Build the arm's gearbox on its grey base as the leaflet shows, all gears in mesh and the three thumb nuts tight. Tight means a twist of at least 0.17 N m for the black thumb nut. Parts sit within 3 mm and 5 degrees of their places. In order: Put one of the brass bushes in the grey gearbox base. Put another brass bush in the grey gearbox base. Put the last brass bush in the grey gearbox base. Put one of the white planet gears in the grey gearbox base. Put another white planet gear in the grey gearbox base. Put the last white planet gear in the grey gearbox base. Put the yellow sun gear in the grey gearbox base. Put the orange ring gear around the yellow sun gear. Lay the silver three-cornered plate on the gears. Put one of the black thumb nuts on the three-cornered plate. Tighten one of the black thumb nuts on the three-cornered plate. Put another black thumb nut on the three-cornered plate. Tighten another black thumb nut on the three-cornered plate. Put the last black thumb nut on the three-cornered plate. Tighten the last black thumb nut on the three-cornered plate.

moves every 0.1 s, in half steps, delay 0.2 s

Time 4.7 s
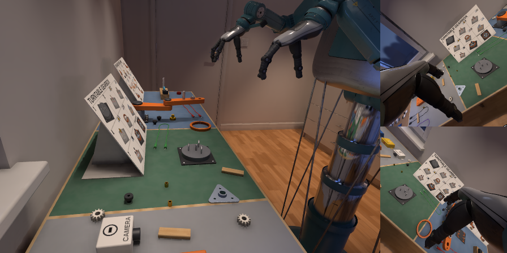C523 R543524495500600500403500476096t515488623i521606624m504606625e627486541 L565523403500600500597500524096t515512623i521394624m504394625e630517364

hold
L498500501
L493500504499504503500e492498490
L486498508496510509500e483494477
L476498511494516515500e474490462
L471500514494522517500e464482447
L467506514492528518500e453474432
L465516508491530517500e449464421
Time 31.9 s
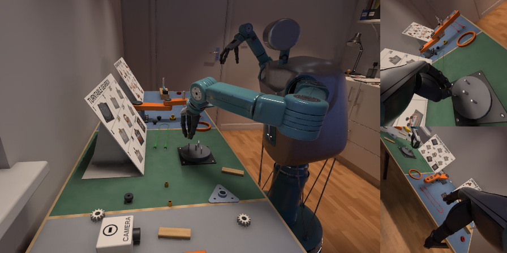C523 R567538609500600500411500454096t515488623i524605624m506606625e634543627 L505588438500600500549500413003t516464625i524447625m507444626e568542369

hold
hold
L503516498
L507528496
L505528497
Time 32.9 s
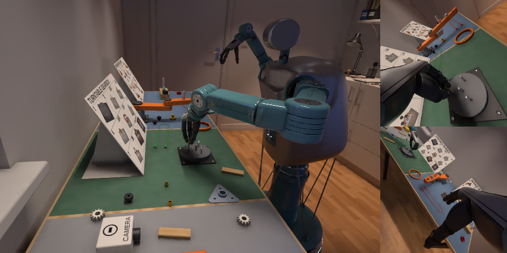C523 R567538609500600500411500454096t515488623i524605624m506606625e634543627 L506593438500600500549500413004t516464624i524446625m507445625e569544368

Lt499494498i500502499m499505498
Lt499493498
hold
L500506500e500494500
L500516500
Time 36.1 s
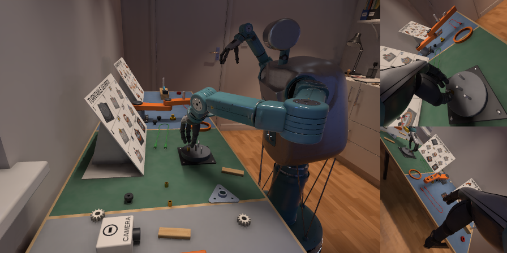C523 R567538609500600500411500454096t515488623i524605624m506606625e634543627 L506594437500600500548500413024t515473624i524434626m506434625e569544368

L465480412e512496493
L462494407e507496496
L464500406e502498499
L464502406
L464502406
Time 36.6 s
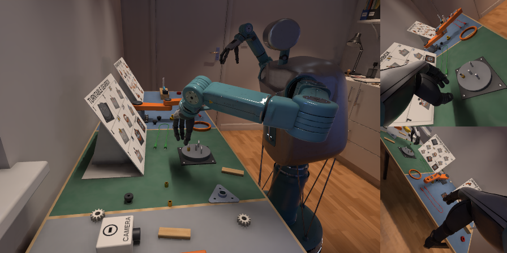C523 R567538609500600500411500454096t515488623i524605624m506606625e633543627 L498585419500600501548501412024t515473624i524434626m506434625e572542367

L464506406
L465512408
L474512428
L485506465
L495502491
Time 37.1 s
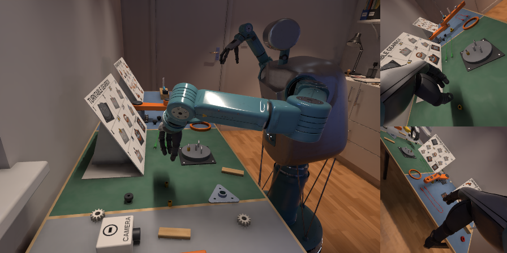C523 R567538609500600500411500454096t515488623i524605624m506606625e634543627 L489586394500600501548501412024t515473624i524434626m506434625e568543369

hold
hold
L503530498
L508560498500502500500
L510570497e509516495
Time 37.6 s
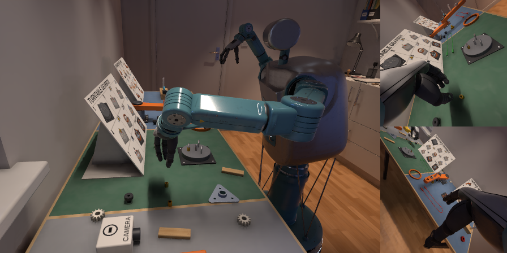C523 R567538609500600500411500454096t515488623i524605624m506606625e634543627 L487587390500600500548500412024t515473624i524434626m506434625e566543370

L505560497
L502548499
L501542502
L498532501
L500522500
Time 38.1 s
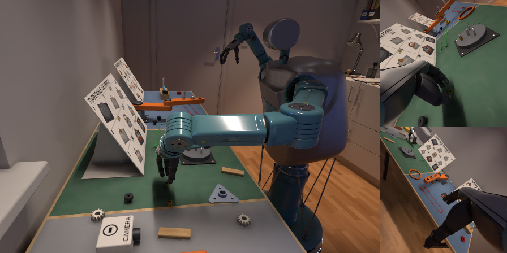C523 R567538609500600500411500454096t515488623i524605624m506606625e634543627 L489602389500600500548500412024t515473624i524434626m506434625e568548369

L500510500
hold
hold
Lt500495500i500506499m500504500
hold
Lt500495500i500506500m500504500
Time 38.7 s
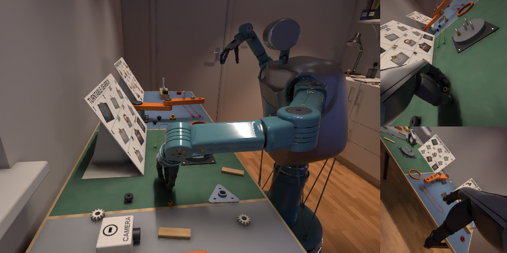C523 R567538609500600500411500454096t515488623i524605624m506606625e634543627 L489607389500600500548500412024t515473624i524434626m506434625e567549369

Lt500496500i500504500m500504500
Lt500496500i500504500m500504500
Lt500496500i500505500m500504500
Lt500496500i500504500m500504500
Lt500496500i500505500m500504500
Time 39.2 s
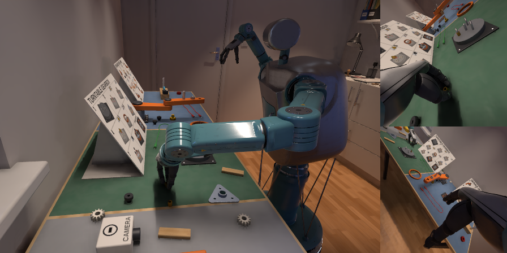C523 R567538609500600500411500454096t515488623i524605624m506606625e634543627 L489607389500600500548500412010t515466624i524442625m506440625e567549369

Lt500499500m501500500
Lt500496498i499501499m500501499
Lt500494498i499501499m500502498
Lm499504498
L500490500m500504499
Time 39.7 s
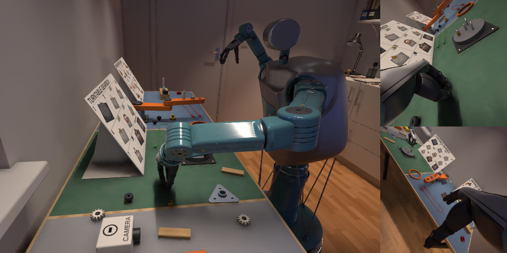C523 R567538609500600500411500454096t515488623i524605624m506606625e634543627 L489607389500600500548500412004t515464625i524447625m507442626e567549369

L500474500t500496499
L500452500
L500434504
L510430522500496500500
L525438548500492500500
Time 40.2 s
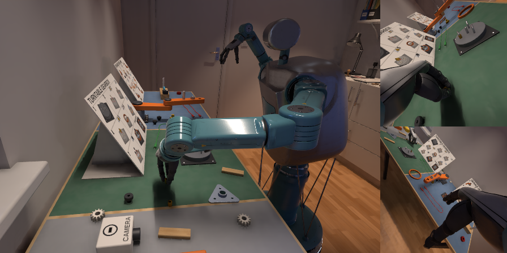C523 R567538609500600500411500454096t515488623i524605624m506606625e634543627 L489602389500600500548500412004t515463624i524446625m507442626e568548369

L534448570500488500500
L539460583500488500500t500495498e534482483
L542472589500488500500t500494498i500502499m499504498
L545484589502486499500m499505498
L546490591502486499500
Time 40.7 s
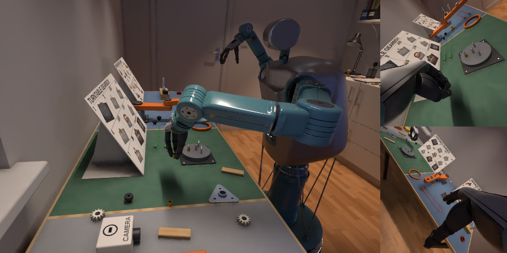C523 R567538609500600500411500454096t515488623i524605624m506606625e634543627 L495587403500600500554500416003t515463624i524446625m507442626e575543365

L544490592502486499500
L545494594502486499500
L544504592502486499500
L543516590500488500500e478492510
L542526589500490500500e469492515
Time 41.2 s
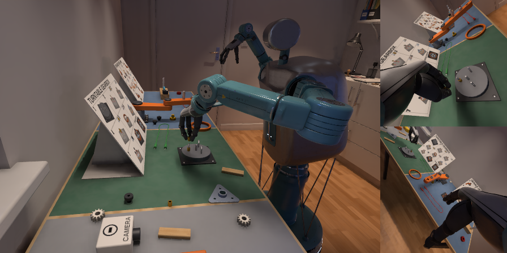C523 R567538609500600500411500454096t515488623i524605624m506606625e634543627 L507584427500600500564500423002t516463624i524447624m506443625e577542364

L534522570502494499500
L518512536
hold
Lt499496499i500500501m500504498
hold
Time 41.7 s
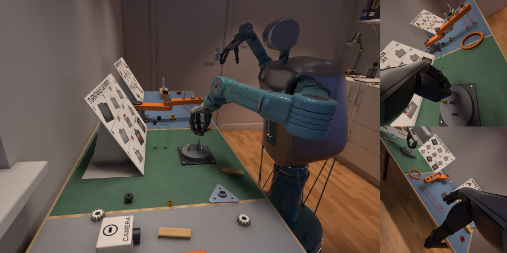C523 R567538609500600500411500454096t515488623i524605624m506606625e633543627 L516588446500600500570500428002t516463624i524447624m506443625e571541367

L500502500
L502516499
L503528501
L503526501500498500500
L500518500
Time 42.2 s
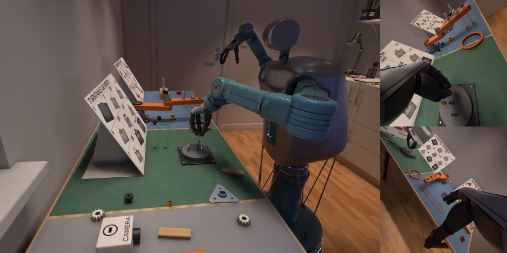C523 R567538609500600500411500454096t515488623i524605624m506606625e633543627 L516589446500600500570500428003t515463624i524447626m506443625e571541367

L500512500
L500510500
hold
hold
Li499501499
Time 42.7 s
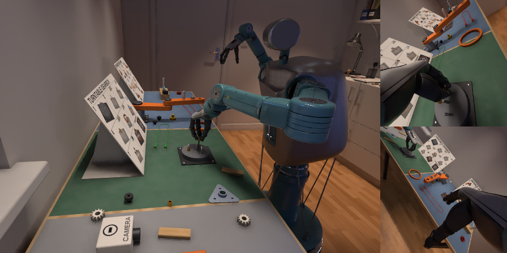C523 R567538609500600500411500454096t515488623i524605624m506606625e634543627 L516594446500600500570500429003t515463624i524447626m506443625e571543367

Lt499495499
hold
L502506499i500501500
L502516499
L500524500t499495498
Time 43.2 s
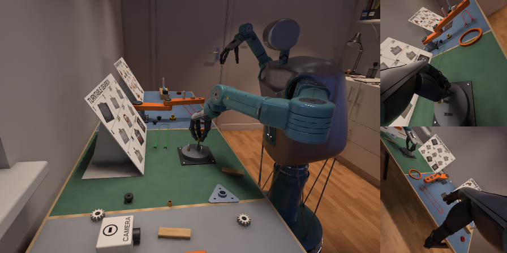C523 R567538609500600500411500454096t515488623i524605624m506606625e634543627 L516595446500600500570500429003t515463624i523447625m506443625e571543367

L500526500t499495498
L502524499m500505498
L502520499
L500514500
hold
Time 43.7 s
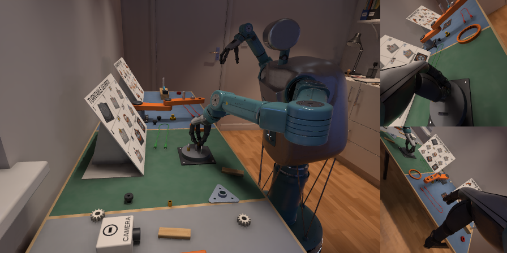C523 R567538609500600500411500454096t515488623i524605624m506606625e634543627 L516600446500600500570500429002t515462624i524447625m506442625e571545367

hold
Lt500496499m500504499
Lt500499500m500501500
Lt500501500i500499500m500499500
Lt500501500i500498500m500499500
Lt500502500i500497500m500498500
Lt500503500i500497500m500498500
Lt500506500i500492500m500494500
Lt500511500i500489500m500490500
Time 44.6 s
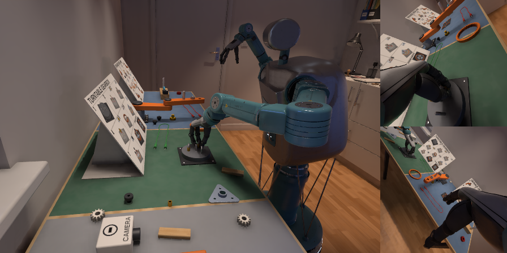C523 R567538609500600500411500454096t515488623i524605624m506606625e634543627 L516601446500600500570500429006t515464624i524445625m506440626e571545367

Lt500511500
L500500500t501509500m500496500
Lt501503500m501499500
Lt500498500
L500496500t500496500
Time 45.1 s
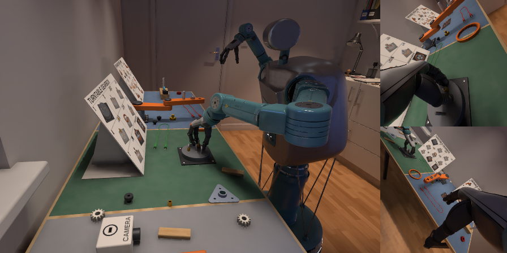C523 R567538609500600500411500454096t515488623i524605624m506606625e633543627 L516602446500600500570500429028t515476624i524434625m506431625e571545367

L500484500
L500466500m500501500
L500446496m500503500
L496432484500496500500
L484440454500486500500
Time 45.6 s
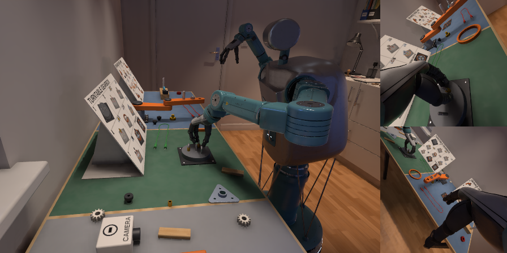C523 R567538609500600500411500454096t515488623i524605624m506606625e633543627 L516598446500600500570500429026t515473624i524434625m507431625e571544367

L472456422500474500500
L470472405500468500500
L468484401500468500500
L467496399499470498500
L465504396499472498500
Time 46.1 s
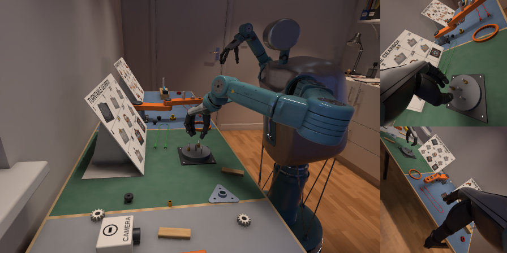C523 R567538609500600500411500454096t515488623i524605624m506606625e634543627 L512585431500600500581500441024t515473624i524433625m507434625e580542363

L466506393498472501500
L467504395498472501500
L467504399498470501500
L467504404500466500500
L468502401500468500500
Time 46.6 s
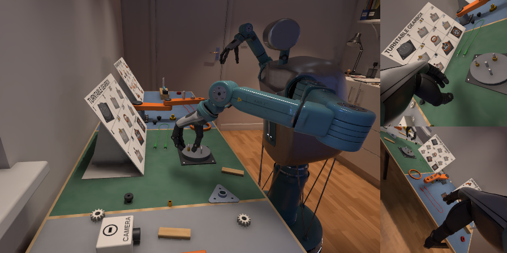C523 R567538609500600500411500454096t515488623i524605624m506606625e634543627 L503585404500600500593500464024t515473624i524433625m507434625e588544360

L468502397498470501500
L465508396498472501500e493496499
L466512402498476501500e488492502
L479508438498484501500
L494504476
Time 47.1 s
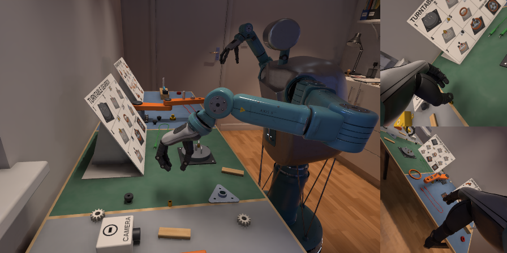C523 R567538609500600500411500454096t515488623i524605624m506606625e634543627 L494586377501600501600500491024t515473624i524433625m507434625e589544360

hold
hold
hold
hold
hold
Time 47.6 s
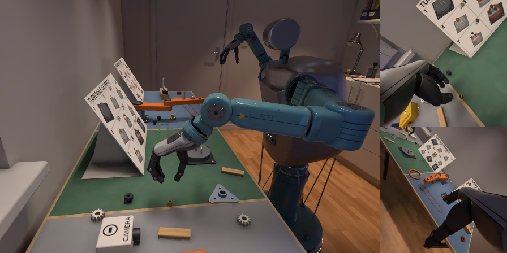C523 R567538609500600500411500454096t515488623i524605624m506606625e634543626 L492587369500600500600500498024t515473624i524433625m507434625e588543361

L499500503
hold
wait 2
L503530501
L504560500
L506570499
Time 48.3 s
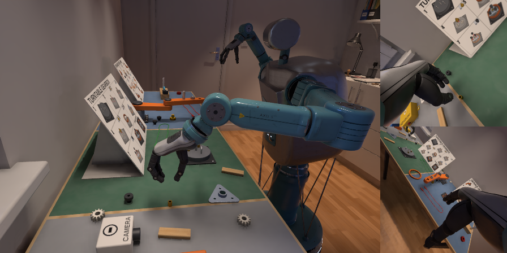C523 R567538609500600500411500454096t515488623i524605624m506606625e634543626 L492588369500600500600500498024t515473624i524433625m507434625e587543361

L503560498
L502550499
L500540500
L500530500
L500522500
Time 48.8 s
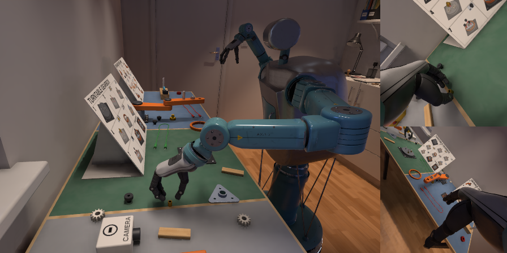C523 R567538609500600500411500454096t515488623i524605624m506606625e634543626 L493603369500600500600500498024t515473624i524433625m507434625e588546361

L500512500
hold
hold
Lt500498500i500502500m500503500
Lt500496500i500505500m500505500
Lm500505500
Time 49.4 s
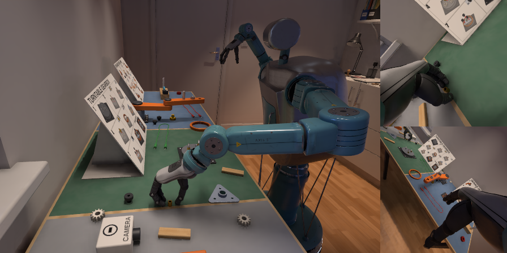C523 R567538609500600500411500454096t515488623i524605624m506606625e634543626 L493607369500600500600500498024t515473624i524434625m507434625e587546361

Lt500496500i500505500m500505500
Lt500497500i500505500m500505500
Lt500497500i500505500m500505500
Lt499496500i500505500m500505500
Li500505500m500506500
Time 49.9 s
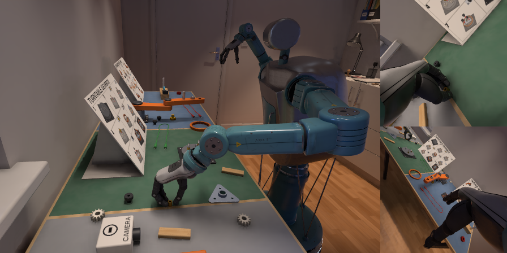C523 R567538609500600500411500454096t515488623i524605624m506606625e634543626 L493607369500600500600500498011t516467624i524441625m507442625e587546361

Lt500501500i500505500m500501500
Lt500498500i500502500m499502499
Lt500494498i499501499m499503498
Lt500491498i499501499m499504498
L500498500i499502499m500505498
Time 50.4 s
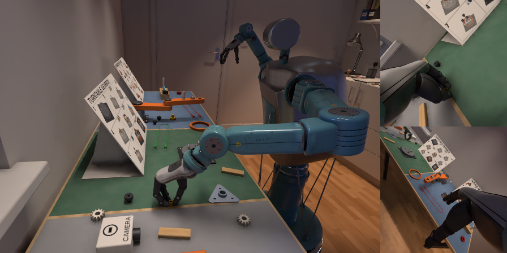C523 R567538609500600500411500454096t515488623i524605624m506606625e634543626 L493607369500600500600500498006t515467625i524447626m507445626e587546361

L500480500
L501458502t499495499i500502499
L503438505500498500500t499496499
L506428515500494500500
L517430543500486500500i500501500m499504499
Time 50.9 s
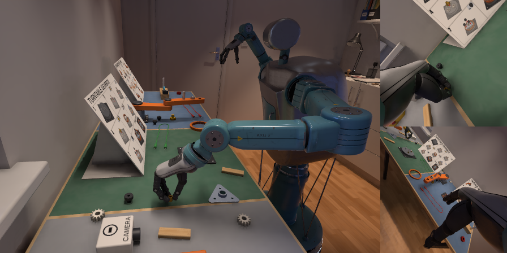C523 R567538609500600500411500454096t515488623i524605624m506606625e634543626 L493601370500600500600500498004t516465625i523447625m507445626e588546361

L529440573500478500500
L536458590500474500500
L537474596502472499500t499494498
L539488599502472499500t499493498m500505497
L540496601500472500500
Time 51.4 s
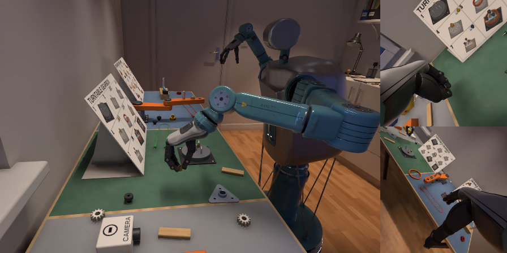C523 R567538609500600500411500454096t515488623i524605624m506606625e634543627 L499587385500600500599500515004t516465625i524447625m506445626e591544360

L541498603500472500500i499502499e449484515
L541498603501472497500
L540498601501472497500
L540502601502472499500
L540512601502472499500e401482557
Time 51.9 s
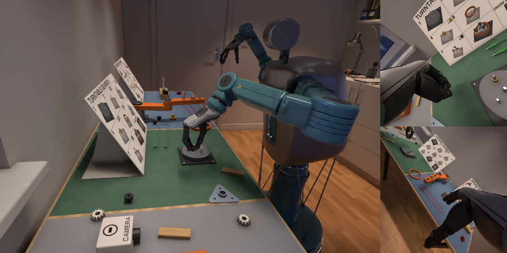C523 R567538609500600500411500454096t515488623i524605624m506606625e634543627 L510585412500600499592500539003t516465624i523447625m506445626e580541363

L535522592502474499500e403486568
L520516557499484498500
L507508521
L501500502
Lt498496499i500501500m500503499
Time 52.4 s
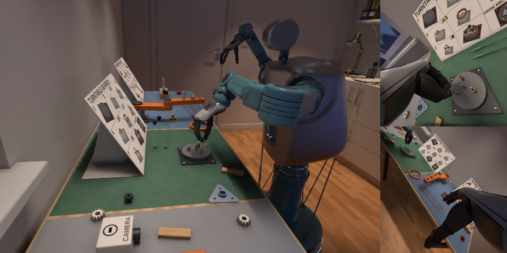C523 R567538609500600500411500454096t515488623i524605624m506606625e633543627 L518588433500600499583500556003t516465624i523447625m506445626e558538376

hold
L498508501
L495522503503500501500m500504498
L493528504
L495522503
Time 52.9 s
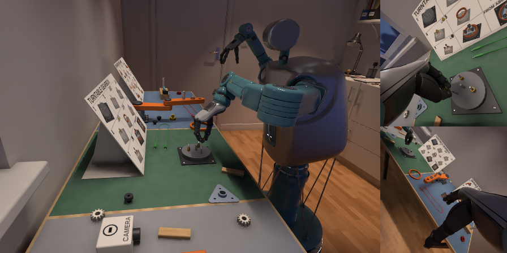C523 R567538609500600500411500454096t515488623i524605624m506606625e633543627 L517589433500600500583500556004t515465625i523447625m506445626e557538377

L498514501
L500512500
L500510500
Lt499494498
Lt499493498
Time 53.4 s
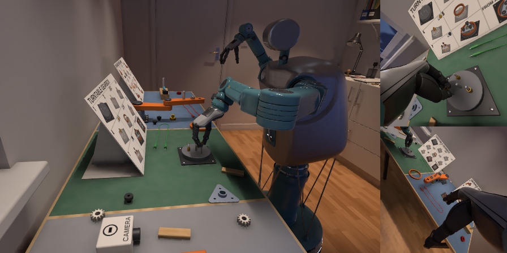C523 R567538609500600500411500454096t515488623i524605624m506606625e633543627 L516594434500600501583500556004t515466625i523448625m507446626e557541377

Lt499492498
hold
L502502499
L502494499
L502486499
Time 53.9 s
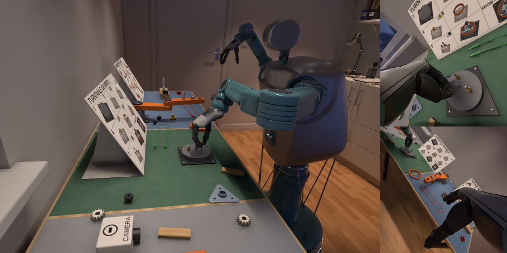C523 R567538609500600500411500454096t515488623i524605624m506606625e633543627 L516594434500600501583500556004t515465625i523447625m507445625e557541377

L500488500t499494498
Lt499496498
hold
hold
hold
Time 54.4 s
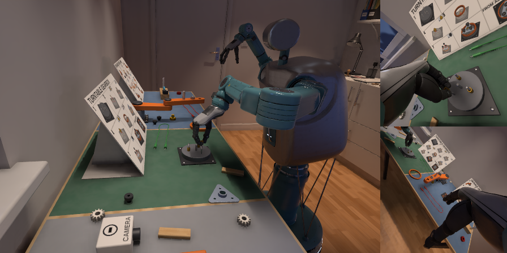C523 R567538609500600500411500454096t515488623i524605624m506606625e633543627 L517592434500600501583500556004t514465624i523447625m507445626e557540377

L502504499
L502508499
L502512499498500501500
L500512500
hold
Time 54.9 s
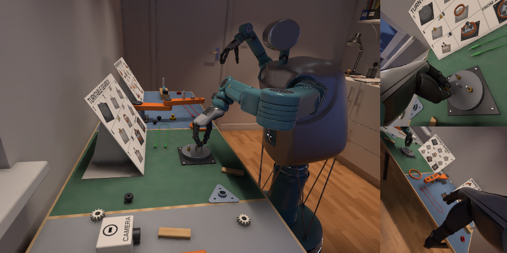C523 R567538609500600500411500454096t515488623i524605624m506606625e633543627 L517593433500600501583500556004t514465624i523447625m507445626e557540377

Lt500494499
hold
Lt501492498
hold
L500508500
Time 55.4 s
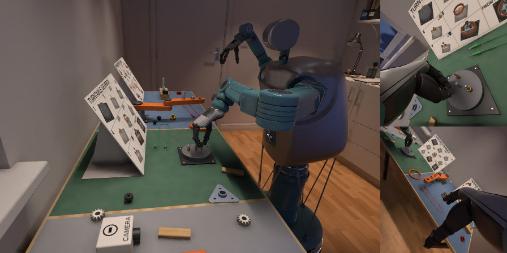C523 R567538609500600500411500454096t515488623i524605624m506606625e633543627 L517594434499600500583501556004t514465624i523448625m507445626e556541377

L500518500i500502499m500505498
L500526500t500494498
L501526502
L499522503
L499520503e497502504
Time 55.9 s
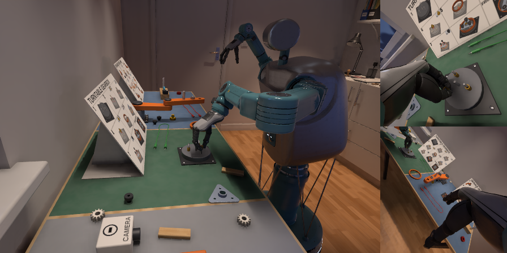C523 R567538609500600500411500454096t515488623i524605624m506606625e633543627 L517598433500600500583500556003t515464624i524448625m507444626e556543377

L499516503
hold
hold
hold
hold
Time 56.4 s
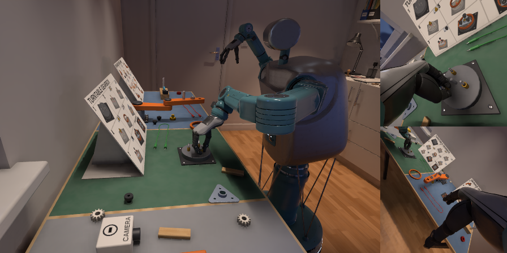C523 R567538609500600500411500454096t515488623i524605624m506606625e634543627 L517601433500600500583501556003t515464624i524448625m507444626e556544377

Lt500497499i500501500m499503499
Lt500501500i500501500m500501500
Li500499500m500499500
Lt500502500i500498500m500498500
Lt500502500i500497500m500497500
Lt500503500i500496500m500497500
